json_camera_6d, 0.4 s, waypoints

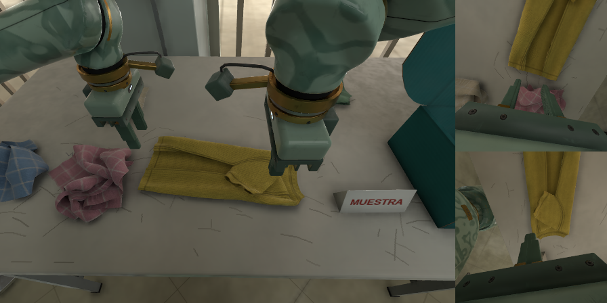R 75 23 324, 0 61 79, 0 -79 61, 0. L -181 -36 426, 0 62 79, -1 79 -62, 41. Base. Head 0 52. Camera 411, 0 -62 -79
{"right": {"position": [0.075, 0.023, 0.324], "rotation": [-1.000, 0.005, -0.001, -0.004, -0.790, 0.613], "gripper": 0.000}, "left": {"position": [-0.181, -0.036, 0.426], "rotation": [1.000, 0.008, -0.006, -0.010, 0.786, -0.618], "gripper": 0.041}, "base": [0.000, 0.000, 0.000], "head": [0.000, 0.907]}

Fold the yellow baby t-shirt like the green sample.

{"right": {"position": [0.042, 0.023, 0.328], "rotation": [-0.985, 0.151, -0.079, -0.168, -0.787, 0.593], "gripper": 0.015}, "left": {"position": [-0.177, -0.045, 0.434], "rotation": [0.982, 0.139, -0.131, -0.191, 0.772, -0.606], "gripper": 0.038}, "base": [0.000, 0.000, 0.000], "head": [0.000, 0.907]}
